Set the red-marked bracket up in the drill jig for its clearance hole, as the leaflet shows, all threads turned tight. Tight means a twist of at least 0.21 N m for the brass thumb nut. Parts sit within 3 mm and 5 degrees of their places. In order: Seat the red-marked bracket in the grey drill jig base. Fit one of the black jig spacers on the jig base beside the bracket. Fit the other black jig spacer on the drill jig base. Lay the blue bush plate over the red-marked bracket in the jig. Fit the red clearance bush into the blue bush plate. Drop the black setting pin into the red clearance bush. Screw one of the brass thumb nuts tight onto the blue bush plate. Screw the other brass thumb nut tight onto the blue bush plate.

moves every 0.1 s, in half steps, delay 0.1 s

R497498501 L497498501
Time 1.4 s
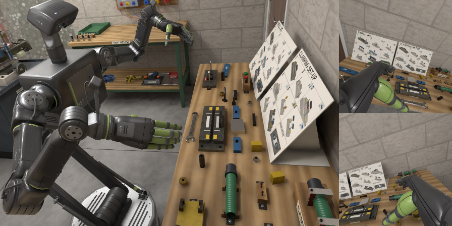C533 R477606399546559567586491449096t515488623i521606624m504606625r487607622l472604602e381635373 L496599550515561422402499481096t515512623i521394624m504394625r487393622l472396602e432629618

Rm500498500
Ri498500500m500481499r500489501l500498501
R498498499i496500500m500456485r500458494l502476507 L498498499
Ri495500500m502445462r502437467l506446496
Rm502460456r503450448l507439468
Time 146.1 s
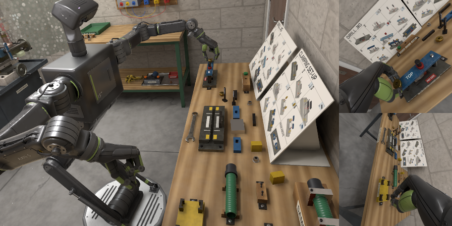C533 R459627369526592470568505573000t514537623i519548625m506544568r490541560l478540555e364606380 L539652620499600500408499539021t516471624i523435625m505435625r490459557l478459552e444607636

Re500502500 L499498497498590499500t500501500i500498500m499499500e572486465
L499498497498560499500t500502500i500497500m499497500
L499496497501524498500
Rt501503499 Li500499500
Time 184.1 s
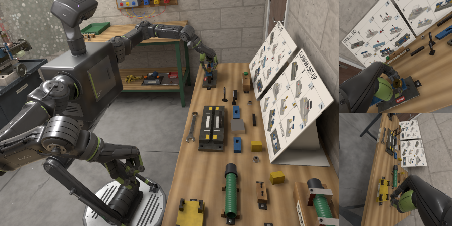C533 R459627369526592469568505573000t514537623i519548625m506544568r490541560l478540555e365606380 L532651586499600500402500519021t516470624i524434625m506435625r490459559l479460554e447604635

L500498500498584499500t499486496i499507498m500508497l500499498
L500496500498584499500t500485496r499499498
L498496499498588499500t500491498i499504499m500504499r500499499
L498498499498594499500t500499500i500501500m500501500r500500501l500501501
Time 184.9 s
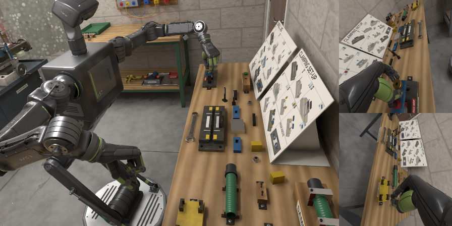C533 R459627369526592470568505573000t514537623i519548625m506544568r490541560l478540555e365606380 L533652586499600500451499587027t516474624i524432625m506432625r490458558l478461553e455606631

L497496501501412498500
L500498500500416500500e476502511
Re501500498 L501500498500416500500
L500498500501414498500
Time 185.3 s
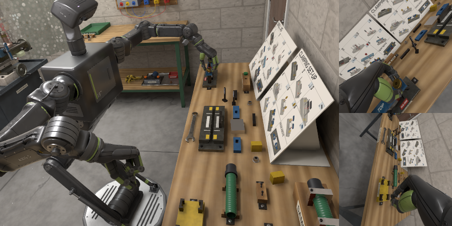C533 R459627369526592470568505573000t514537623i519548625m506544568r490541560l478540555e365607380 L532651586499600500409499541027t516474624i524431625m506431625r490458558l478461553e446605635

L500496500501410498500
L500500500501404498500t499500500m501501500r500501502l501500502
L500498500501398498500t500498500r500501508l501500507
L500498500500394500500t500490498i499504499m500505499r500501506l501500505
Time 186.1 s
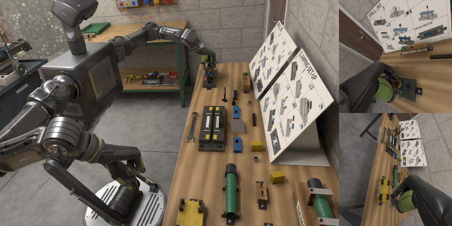C533 R459627369526592470568505573000t514537623i519548625m506544568r490541560l478540555e365607380 L532651585500600499407500462022t515471624i524434625m505434624r490460562l479460556e456606630

L501498503498598499500t502480494l501499498e453500522
Re500496500 L500498500498590499500i498510498r500500497l500499498e474504512
L500498500498586499500
L500498500497586501500r499499498l500500498
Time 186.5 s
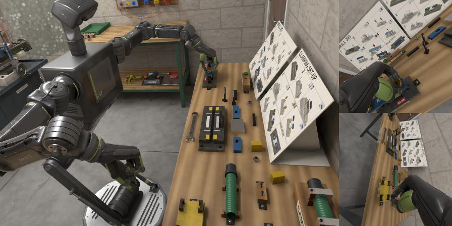C533 R459627369526592469568505573000t514538623i519548625m506544568r490541560l478540555e365607380 L532651586499600500405500531021t516470624i524434625m505434625r491459559l479459553e446605635

L500498500498584499500
L499498497500586500500t500487496i499507498m501506498r500500499l500500499
L499498497500592500500t500497499i500501499m500501499r501501501l500500501
L499498497498584499500t500501500i500498500m500498500
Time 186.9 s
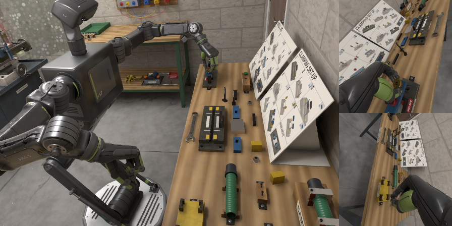C533 R459627369526592470568505573000t514538623i519548625m506544568r490541560l478540555e365606380 L533651586499600500443500582022t516471624i524434625m506434625r490459557l478459552e450606633

L498498499498518499500t500502500i500497500m500497500r500500501
L498498499502444501500
L496498500503412499500i500499500m500499500
L496498500501412498500
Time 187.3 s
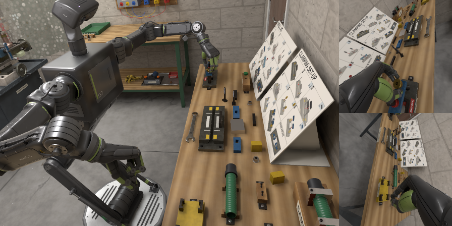C533 R459627369526592470568505573000t514538623i519548625m506544568r490541560l478540555e365606380 L533651586498600500440499580028t516474624i524431625m506432625r491460558l478459553e452606632

L498498499499416497500i500501500
L500498500500416500500
L500498500500416500500t500501500r500500502l500500502
L500498500501410498500
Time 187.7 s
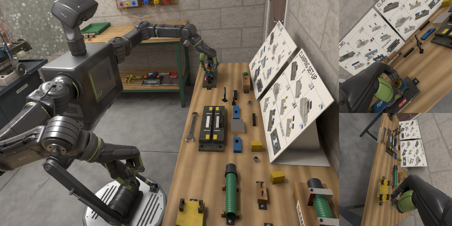C533 R459627369526592470568505573000t514538623i519548625m506544568r490541560l478540555e364606380 L532651586499600499404500529027t516474624i524432625m505432625r491459558l478459553e446605635

L498498499501404498500
Re500502500 L500498500501400498500t499499500m501500500r500500506l501502505e558502472
L502498501500394500500t500492498i499503499m501503499r500500504l501502503
L502496501500432500500t501484496i499507498m500507498r499499500l501501500
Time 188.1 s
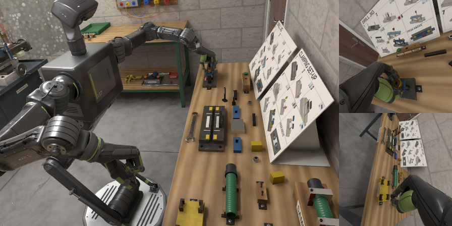C533 R459627369526592469568505573000t514538623i519548625m506544568r490541560l478540555e365606380 L532651586501600499409500459027t515474624i524432625m506432625r491460563l479460558e453606632

L499500502502518501500t502478494i499510498m500510497r499500497
L498500503502580501500t503480494r500500497l501500497
L498500503499600502500t503479493r500500497
L499500502497600501500t501480494i499509498m500509497l500500498
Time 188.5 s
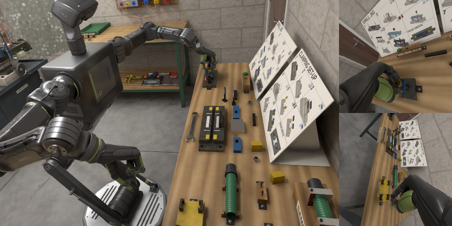C533 R459627369526592470568505573000t514538623i519549625m506544568r490541560l478540555e365606380 L532651586500600500401500486022t516470624i524434625m506434625r490460561l479461555e450605633

L501500503497594501500i498510497r500499497l500500498
Ri500501500 L500500500498586499500t500481494l500499498
L500500500498584499500
Ri499501500 L500498500500584500500r500499498l500499498
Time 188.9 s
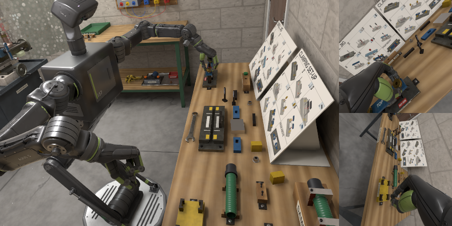C533 R459627369526592470568505573000t514538623i519548625m506544568r490541560l478540555e365606380 L532651586500600499410500543022t516470624i523434625m506434625r490459558l479460553e446604635

L500498500500586500500t500485495i499507498m500507497
L501500498500592500500t500495499i500502500m500502500r499500500l500501500
Ri500502500 L499498497498594499500t500501500i500499500m500499500r500501501l500501501
Ri500502500e500502500 L499498497498566499500t500502500i500498500m500498500e547502475
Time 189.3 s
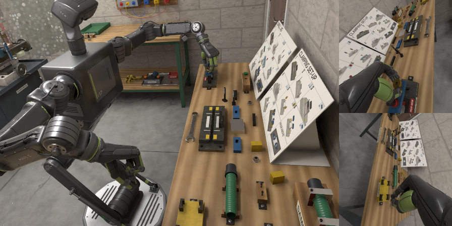C533 R459627369526592469568505573000t514537623i518548625m506544568r490541560l478540555e365606380 L533651586499600500455500589023t516472624i524433625m506434625r490458557l478460552e452606632

Ri500502500 L498498499500530500500m500498500
Ri500502500 L497496501500506500500i500499500
Ri500502500 Li500501500
Ri500502500 L497498501500498500500t499498500
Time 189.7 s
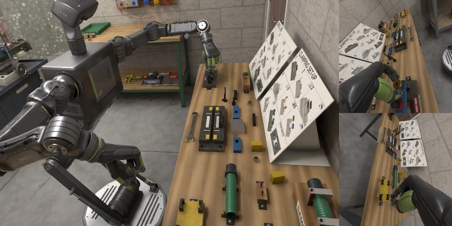C533 R459627369526592469568505573000t514537623i518548625m506544568r490541560l478540555e365607380 L533651586499600499474501597027t516474624i524432625m506432625r490459558l478460553e458606629

Ri500502500 L500500500502466501500m500501500
Ri500502500 L499500502502426501500
Ri500502500 L497498501501412498500t500498499
Ri500502500 L496496500501414498500t501498499
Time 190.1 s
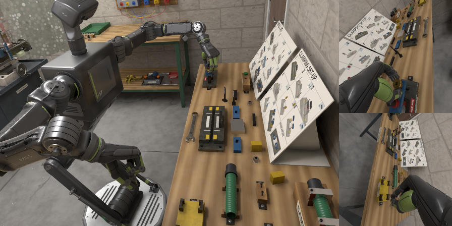C533 R459627369526592470568505573000t514537623i518548625m506544568r490541560l478540555e365607380 L533652586499600500442499582026t515474624i524432625m506432625r490459558l478460553e453605632

Ri500502500 L498496499500418500500
Ri500502500 L498498499498418499500
L500500500501418498500
L499498502500416500500t501498500
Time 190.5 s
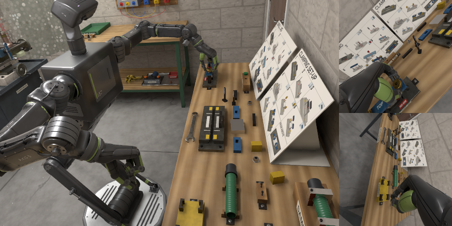C533 R459627369526592470568505573000t514537623i519548625m506544568r490541560l478540555e365607380 L532651586500600499406500534026t515473624i524432625m506432625r490459558l478460553e446604635

L500498500500410500500t501499500
L500498500501402498500t500499500r500501508l501501507
L500500500501394498500t500491498i499505499m500505498r500500506l501500505
L499498502500408500500t501482495i499509498m500509497r499499502l500499501e568506463
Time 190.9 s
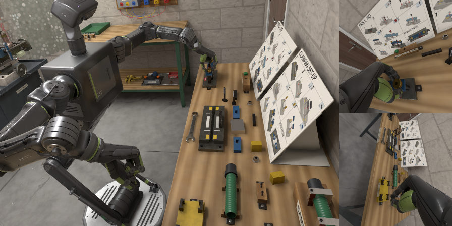C533 R459627369526592469568505573000t514537623i519548625m506544568r490541560l478540555e365607380 L532651585501600499406500466026t515473624i524432625m506432625r491460562l479461556e452605633

L499498502502480501500t502480494i499510497m500510497r500500497l501499497
L501498503502562501500t502484496i499509498m500508498r500500497
L498498503499598502500t502486496i499507498m500506498r500500497l501499498
L498498503497602501500t502482494i499508498m500507497r500500497l500500498
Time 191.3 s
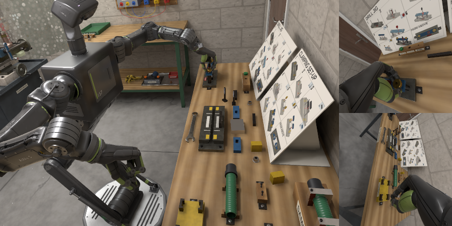C533 R459627369526592470568505573000t514537623i519548625m506544568r490541560l478540555e365606380 L532651586500600500405500469022t516471624i524434625m506434625r490459561l479460555e455606631

Ri500503500 L499498502498596499500t501480493i498510497m500509496r500499497l500500498
Ri500503500 L500498500498588499500t501481494l500500498
L501498498498584499500i498511497
Ri500502500 L500498500497582501500m499509497r499499498l500499499
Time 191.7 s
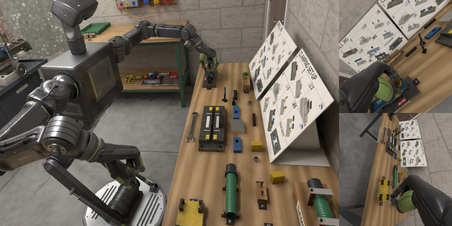C533 R459627369526592469568505573000t514537623i519548625m506544568r490541560l478540555e365606380 L532651586499600500407499536022t516470624i524434625m506434624r490459557l479460552e446604635

L500498500497582501500
L498498499498584499500t500489497i499506499m500505499r500499500
L499498497498592499500t500499500i500501500m501500500r501501501l500501500
L499498497498574499500t500502500i500498500m501498500
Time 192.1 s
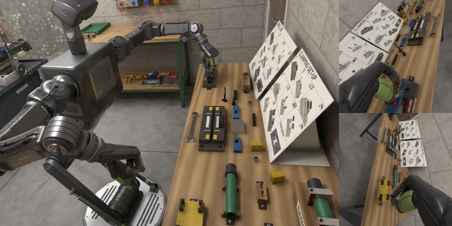C533 R459627369526592469568505573000t514537623i519548625m506544568r490541560l478540555e365606380 L533651586499600499446500584022t516471624i524433625m506434625r490458557l478459551e450605633

L498498499500500500500
L497498501503434499500
L494498501501414498500i500501500
L496496500501416498500i500501500m500501500
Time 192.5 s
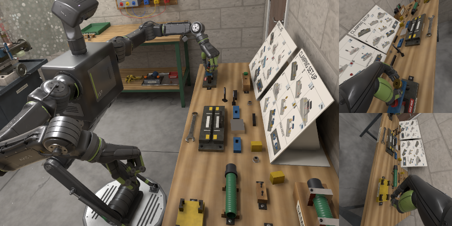C533 R459627369526592470568505573000t514537623i519548625m506544568r490541560l478540555e365606380 L533652586499600500437500578027t516474624i524432625m506432625r491459557l478460551e452605633

L498498499500418500500
L500498500500420500500m500502499
L500498500500420500500
L500498500501412498500
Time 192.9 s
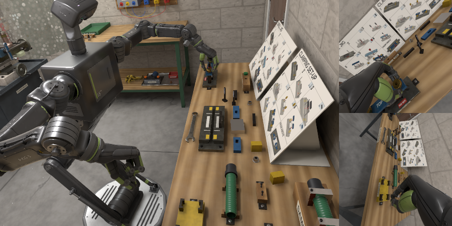C533 R459627369526592469568505573000t514537623i519548625m506544568r490541560l478540555e365606380 L532651586499600499404499529026t516473624i524432625m506432625r491459557l478460551e446604635

L499498502501406498500m500502499
Re501500498 L499498502501400498500t499499500i500501500m500500501r499501509l501501508e558510472
L500498500500394500500t500490498i499505499m500504499r499501507l501501506
L501498498501432498500t501482495i499510498m499508498r499499502l500500502
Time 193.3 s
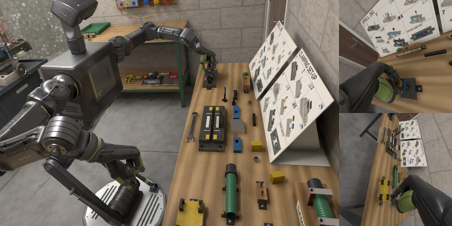C533 R459627369526592470568505573000t514537623i519548625m506544568r490541560l478540555e365606380 L532651586500600499409500459026t516473624i524432625m506432625r490460562l479461556e453606632

L500500500502516501500t502480494i499511497m499509497r500500497l501500497
L499500502499580502500t504479493i499511497m500509497r500500497l501499498
L498498503497600501500r500500497l501499498
L498498503497598501500l500499498
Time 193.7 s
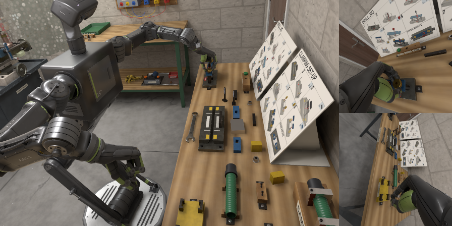C533 R459627369526592470568505573000t514537623i519548625m506544568r490541560l478540555e365606380 L532651586500600500403500477021t515471623i524434625m506434624r490460561l479460555e453605632

L500498500498590499500r500499497l500500498
L501498498498584499500e484502507
L500498500498582499500t501480494r500499498l500499498
L498498499498582499500
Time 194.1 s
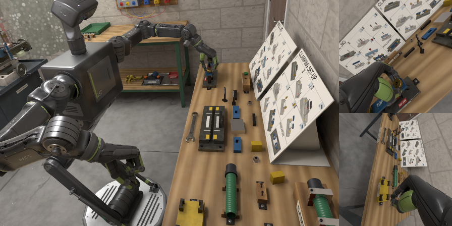C533 R459627369526592470568505573000t514537623i519548625m506544568r490541560l478540555e365607380 L532651586500600499413500549021t516470624i524434625m506434624r490459558l479460552e446604635

L499498497500582500500t501483495i498509498m500507498
L499498497499588502500t501493498i499504499m500503499l500500501e549508479
L499498497499596502500t500501500i500499500m500499500r500500501l500501501
L499498497498548499500t500502500i500498500m500498500
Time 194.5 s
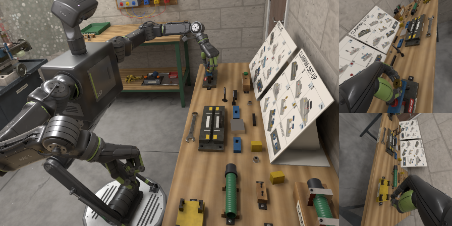C533 R459627369526591469568505573000t514537623i519548625m506544568r490541560l478540555e365607380 L533651586499600500452500588023t516471624i524434625m506434625r490458557l478459552e452606632

L497500498501468498500m500498500
L494498501503420499500m500499500
L494496501501412498500
L497496501499418497500
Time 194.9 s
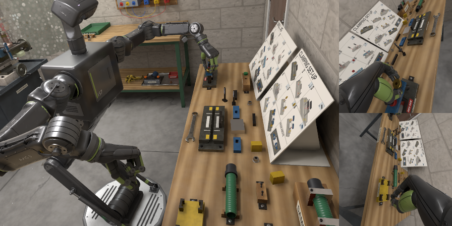C533 R459627369526592469568505573000t514537623i519548625m506544568r490541560l478540555e365606380 L532651586499600500427499568027t516474624i524432625m506431625r490458558l478460552e448604634

L500498500500420500500m500501500
L500500500500418500500m500502500
L500498500501416498500
L500498500501412498500
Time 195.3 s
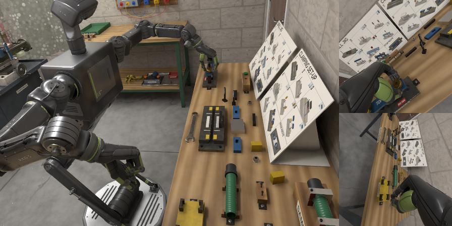C533 R459627369526592469568505573000t514537623i519548625m506544568r490541560l478540555e365606380 L532652586500600500402500522027t516473624i524432625m506432625r490458558l478460552e446603635

L500498500500408500500i500503500m500501500r500501504l501501504
L500498500500400500500t500496499i499503499m500502499r500501508l501501507
L500500500500396500500t501487497i499507498m500506498r500501505l501500504
Re501500498 L500498500501456498500t502479494i498510497m500510496r500499499l500499499e533496481
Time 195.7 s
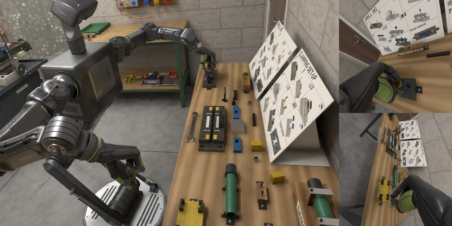C533 R459627369526592469568505573000t514537623i519548625m506544568r490541560l478540555e365606380 L533652585501600499416500445024t515472624i524434625m506433625r490460564l479461558e458608629

L499498502502542501500r500500497l501500497
L498498503499590502500t503479494i499509498m499509497r500500497l500500498
L498498503499602502500r500500497l500499498
L499498502498598499500i499510497l500499498e454496521
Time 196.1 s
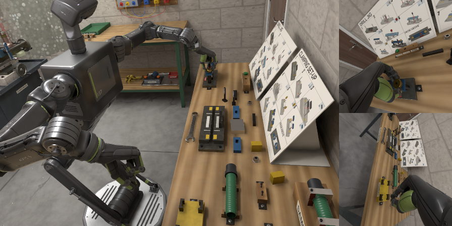C533 R459627369526592470568505573000t514537623i519548625m506544568r490541560l478540555e365606380 L532652586500600499402500482021t516470624i524434625m506434624r490459561l479460555e452605632

Re501502498 L500498500498590499500t501481494i498511497m500510497r500499497l500499498
L500498500497582501500
L502500501497580501500r499499498l500499498
L500498500498582499500
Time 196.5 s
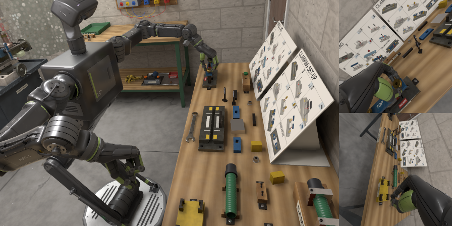C533 R459627369526592469568505573000t514537623i519548625m506544568r490541560l478540555e365607380 L532651586499600499411500546021t516471624i524434625m505434625r490459558l478459553e446604635

L500498500498582499500t500486496i499507498m500506498
L500500500500590500500t500496499i500502499m500502499r501500500l500500501
L498498499500588500500t500501500i500499500m500499500r501500501
L499498497498526499500t500503500i500497500m500497500l500501501
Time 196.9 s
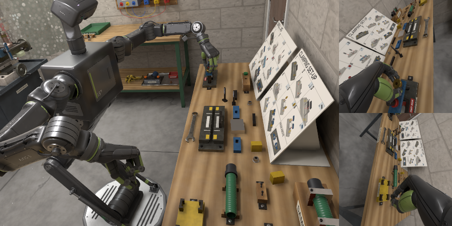C533 R459627369526592469568505573000t514537623i519548625m506544568r490541560l478540555e365607380 L533652586499600500463500593024t517472624i524433625m505434625r491458557l478459552e456606630

L498500499500450500500
Ri500502500 L494498501503416499500i500499500m500499500
L494496501501414498500t500499500
L498498499499418497500t499500500r500501502l501500501
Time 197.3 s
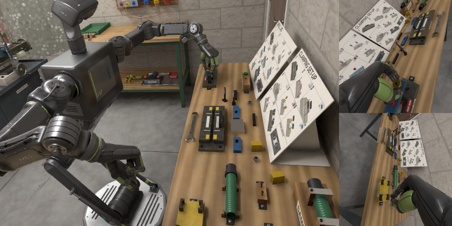C533 R459627369526592469568505573000t514537623i519548625m506544568r490541560l478540555e365607380 L532652586499600500429499571028t517474624i524431625m505432625r491458558l478459553e450605633

L501498498500418500500
L500498500500418500500
L500498500501416498500
L500498500501412498500
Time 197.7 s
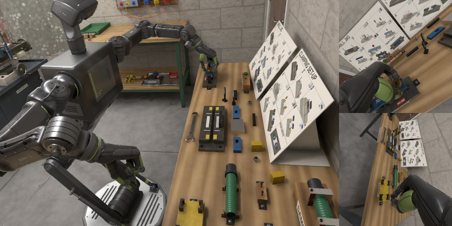C533 R459627369526592469568505573000t514537623i519548625m506544568r490541560l478540555e365607380 L532652586500600499400500510028t516474624i524432625m505432625r491459560l479459554e447604635

L500498500500406500500t499497500i500504500m501503500r499501506l500502506
L500498500500398500500t500495499i500502500m501502500
L500498500501408498500t501487497i499505499m501505498r499500502l500500502
L499498502502482501500t502480494i498509497m500509496r500500497l501499498
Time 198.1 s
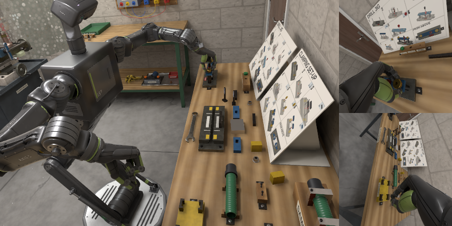C533 R459627369526592469568505573000t514537623i519548625m506544568r490541560l478540555e365607380 L533652585501600499418500443024t515472624i524433625m506433625r490460565l479461559e459608628

L499498502501560503500t503480493m500510496
L498498503499594502500t503479493i499510497m500510496r500500497l501499498
L498498503498598499500m500510497r500500497l500500498
L499498502498594499500t500480494l500500498e457488520
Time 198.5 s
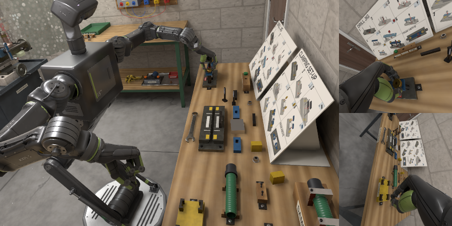C533 R459627369526592469568505573000t514537623i519548625m506544568r490541560l478540555e365607380 L532652586500600500401499486022t517470624i524434625m506434624r490460561l479460555e451606633

Re501502498 L500498500498588499500r500499497l500500498
L500498500497584501500
L500498500497580501500r500499498l500499498
L500498500498580499500
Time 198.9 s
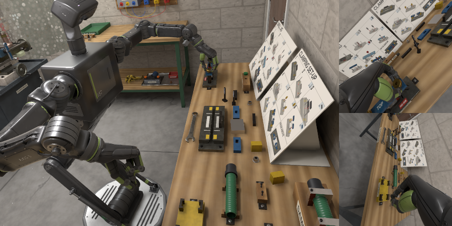C533 R459627369526592469568505573000t514537623i519548625m506544568r490541560l478540555e365607380 L532652586499600500413499549022t516470624i524434625m506434625r490459558l479460553e446604635

L500498500498584499500t500488497i499506499m500506498
L500498500500592500500t500498500i500501500m500501500r500500501l500501501
L499496497498588499500t500502500i500498500m500498500
L499498497498554499500i500498500m500497500
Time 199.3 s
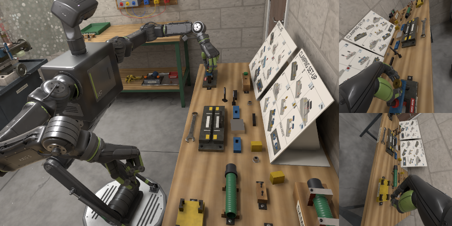C533 R459627369526592469568505573000t514537623i519548625m506544568r490541560l478540555e365607380 L533652586499600500460500592024t516472624i524434625m506433625r490459558l478460553e453607632

Re501500498 L498498499i500498500m500498500e513482494
Li500501500
Li500501500
hold
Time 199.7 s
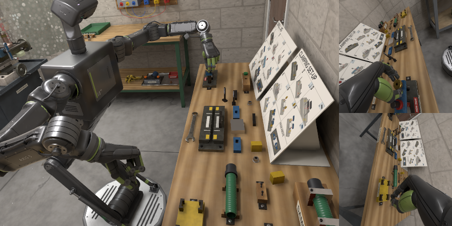C533 R459627369526592470568505573000t514537623i519548625m506544568r490541560l478540555e365607380 L533652586499600499474500597027t516474624i524433625m506431625r490459558l478460553e458606629

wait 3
Lt500498499
L498500499
hold
hold
L500498500500494500500
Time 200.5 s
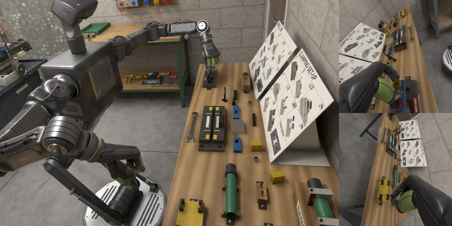C533 R459627369526592469568505573000t514537623i519548625m506544568r490541560l478540555e365607380 L533652586499600500474500597027t516474624i524433625m506431625r490459558l478460553e458606629

L500498500500460500500
L497498501502422501500
L496498500500412500500t500497500
L498498499501414498500
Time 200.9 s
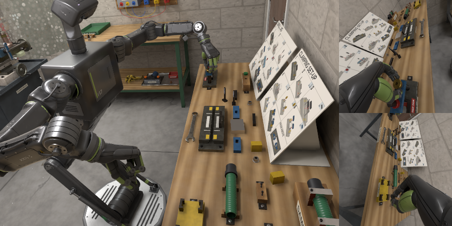C533 R459627369526592469568505573000t514537623i519548625m506544568r490541560l478540555e365607380 L533652586499600500447499585027t515474624i524433625m506431625r490459558l478460553e452605632

L498498499501418498500
L498498499500418500500t501498500
Ri500502500 L500498500500418500500
L502498501500414500500
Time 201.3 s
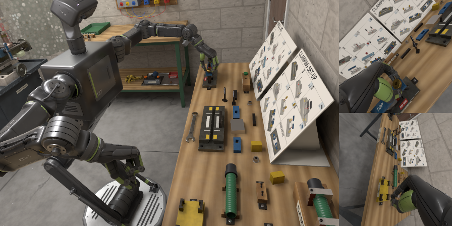C533 R459627369526592469568505573000t514537623i519548625m506544568r490541560l478540555e365607380 L532652586499600500408500538026t515473624i524433625m506431625r490459558l478460553e446603635

L502498501501410498500m500501500
L500498500501404498500t500501500i500499500m500502500r500501508l501501507
L500498500501398498500t500492498i499504499m500504498r500501507l501501505
L499498502500412500500t501484496i499508498m500508497r500499502l501500502e566510463
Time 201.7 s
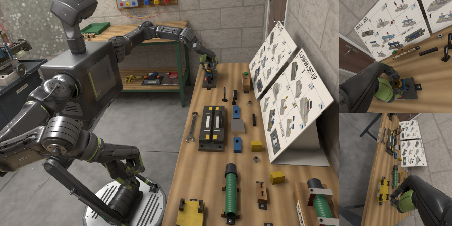C533 R459627369526592469568505573000t514537623i519548625m506544568r490541560l478540555e365607380 L532652585501600499407500464026t516473624i524432625m506431625r490460563l479461557e456606630

L499500502502490501500t502479493i498511497m500510496r500500497l501500497
L499498502502566501500r500500497
L498498503499596502500t503481494i499508498m500508497r500500497l501500498
L500498504497598501500r500500497l500499498
